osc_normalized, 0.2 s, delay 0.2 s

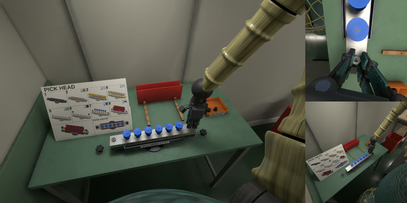R 487 -395 963, 0 0 -100, 90 -44 0, 17. Base. Head -22 44. Camera 126 -32 1577, 67 -27 -70, -38 -93 0

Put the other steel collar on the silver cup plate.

[0.001, -0.003, -0.024, 0.000, 0.000, 0.000, 1.00, 0.000, 0.000, 0.000, 0.000, 0.000]
